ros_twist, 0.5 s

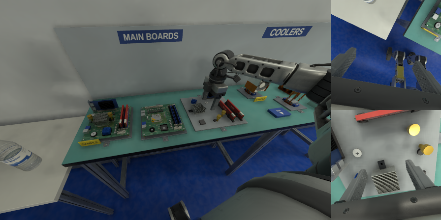R 434 -410 55, 0 1 -100, -98 18 0, 75. L 403 330 234, 0 0 -100, 0 -100 0, 110. Base. Camera 116 -33 407, 68 -29 -68, -39 -92 0

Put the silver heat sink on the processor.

right_twist: {linear: {x: 0.019, y: 0.046, z: 0.005}, angular: {x: 0.00, y: 0.00, z: 0.04}}
right_gripper: {position: 0.069}
left_twist: {linear: {x: 0.000, y: 0.000, z: 0.000}, angular: {x: 0.00, y: 0.00, z: 0.00}}
left_gripper: {position: 0.110}
cmd_vel: {linear: {x: 0.000, y: 0.000}, angular: {z: 0.000}}
